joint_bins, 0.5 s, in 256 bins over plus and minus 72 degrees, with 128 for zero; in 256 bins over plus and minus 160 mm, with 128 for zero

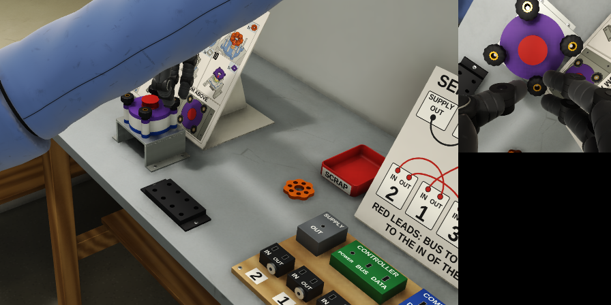R joints 121 28 -109 118 -74 22 151, 644 -60 136, 1 0 -100, 88 47 0, 16, tips 0 -20 176, 15 19 178, -15 19 178. Torso joints 546. Camera -159 -977 832, 60 57 -56, 71 -70 5

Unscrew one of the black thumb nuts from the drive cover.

132 127 122 129 134 129 142 11 128 132 127 128 123 127 128 124 128 128
